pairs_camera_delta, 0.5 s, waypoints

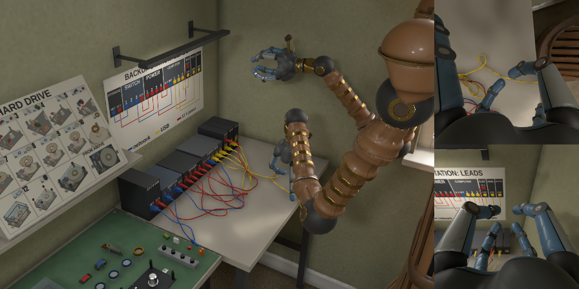R 170 -339 1774, -84 -13 53, 46 34 82, 42, tips 0 -31 179, 31 0 179, 0 31 179, -31 0 179. L 288 121 1718, 1 75 66, 100 0 -3, 16, tips 0 18 162, 141 0 162, 0 -18 161, -142 0 161. Base. Camera 1011, 0 -87 -49

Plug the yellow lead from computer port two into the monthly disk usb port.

R: position x=+0 y=+0 z=+0 thumb thumb_x=+0 thumb_y=+0 thumb_z=+0 index index_x=+0 index_y=+0 index_z=+0 middle middle_x=+0 middle_y=+0 middle_z=+0 ring ring_x=+0 ring_y=+0 ring_z=+0 | L: position x=+8 y=+33 z=-59 rotation rx=-0.7 ry=-36.1 rz=-30.9 grip=+2 thumb thumb_x=+0 thumb_y=+1 thumb_z=+1 index index_x=+5 index_y=+0 index_z=-4 middle middle_x=+0 middle_y=-1 middle_z=+1 ring ring_x=-4 ring_y=+0 ring_z=-4 | base forward=+0 left=+0 turn_left=+0.0
